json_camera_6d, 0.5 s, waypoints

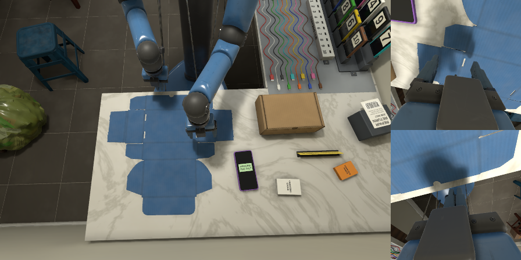R -153 -188 920, 1 31 95, -100 -5 3, 7. L 29 14 825, 12 39 91, -99 7 10, 80. Base. Camera 857, -1 -31 -95
{"right": {"position": [-0.153, -0.188, 0.920], "rotation": [-0.058, 0.949, -0.309, -0.998, -0.052, 0.028], "gripper": 0.007}, "left": {"position": [0.029, 0.014, 0.825], "rotation": [0.025, 0.917, -0.398, -0.992, 0.071, 0.101], "gripper": 0.080}, "base": [0.000, 0.000, 0.000]}

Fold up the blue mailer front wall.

{"right": {"position": [-0.153, -0.184, 0.930], "rotation": [-0.058, 0.949, -0.309, -0.998, -0.052, 0.028], "gripper": 0.009}, "left": {"position": [-0.045, -0.005, 0.861], "rotation": [0.029, 0.885, -0.465, -1.000, 0.031, -0.003], "gripper": 0.080}, "base": [0.000, 0.000, 0.000]}
